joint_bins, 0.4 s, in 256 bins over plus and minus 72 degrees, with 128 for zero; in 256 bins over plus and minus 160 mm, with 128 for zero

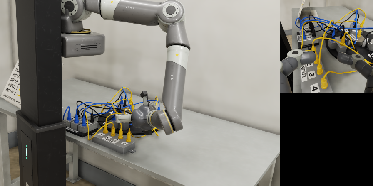R joints 49 87 -32 92 -92 -121 111, 193 -209 141, 8 96 -27, 100 -9 -2, 40, tips 0 -32 158, 30 124 157, 0 32 160, -30 124 157. Torso joints 977. Base. Camera -589 -1224 636, 61 74 -30, 78 -62 6

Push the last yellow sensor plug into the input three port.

122 103 121 149 124 126 125 66 128 128 128 128 128 128 128 127 128 128 128 128 128 128 128 128
